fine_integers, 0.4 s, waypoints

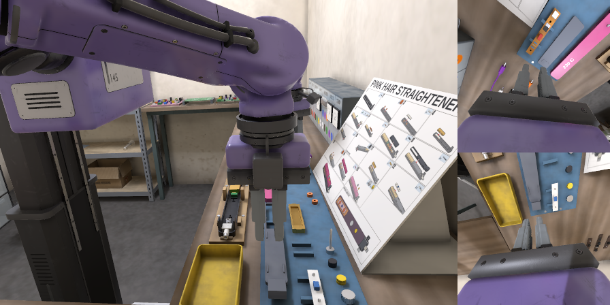R 432 -321 127, 0 1 -100, 100 -2 0, 13. L 527 216 85, 4 -3 -100, -91 -41 -3, 22. Base. Camera 423 -661 348, -10 94 -32, 99 9 -7
43206,-32103,12702,-22454,-21913,-47,1347,52731,21650,8514,26402,-16989,835,2151,0,0,0

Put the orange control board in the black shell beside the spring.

43748,-33553,12056,-22500,-21942,13,1347,54808,16606,5718,22588,-21840,104,2151,2,0,-2
